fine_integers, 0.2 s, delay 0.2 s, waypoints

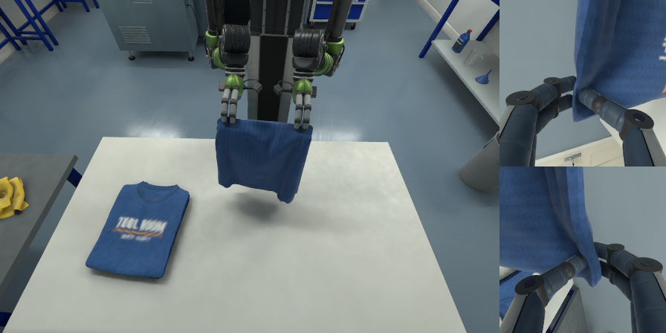R 526 -104 1183, 93 0 -37, 37 0 93, 3, tips 0 -3 143, 12 16 147, -12 18 146. L 526 100 1182, 93 0 -37, -37 0 -93, 1, tips 0 4 142, 12 -13 147, -12 -15 145. Base. Camera 1030 10 1677, -58 -6 -81, -11 99 0
52604,-10448,118256,14838,14820,10096,293,0,-295,14344,1151,1595,14688,-1152,1821,14620,52577,10037,118208,-14812,14851,-9996,83,0,375,14199,1152,-1324,14665,-1152,-1512,14550,0,0,0

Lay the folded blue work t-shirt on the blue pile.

52778,-10356,118201,14824,14873,10103,22,0,1199,13542,1152,4,14094,-1152,491,14149,52746,10138,118141,-14887,14762,-9935,0,0,-681,13702,1151,165,14045,-1152,-505,14171,-26,-9,-24
